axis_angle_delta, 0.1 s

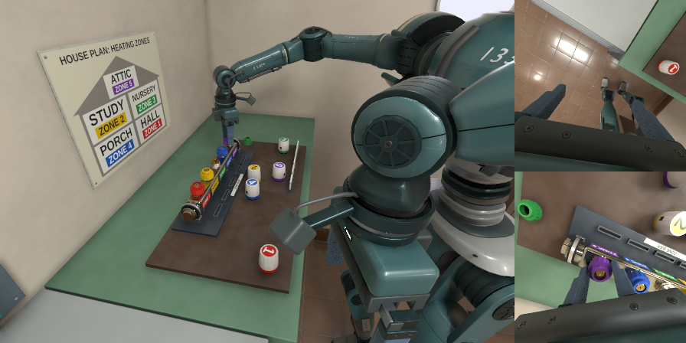R 530 -414 107, 0 0 -100, -34 94 0, 37. L 370 270 236, 0 0 -100, 0 -100 0, 110. Base. Camera 488 437 520, -6 -84 -54, -100 7 0

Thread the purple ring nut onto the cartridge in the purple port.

right position: 0.0 0.1 -0.1; rotation: 0.00 0.00 -1.00 28.5; gripper: 0.1
left position: 0.0 0.0 0.0
base: 0.0 0.0 0.0
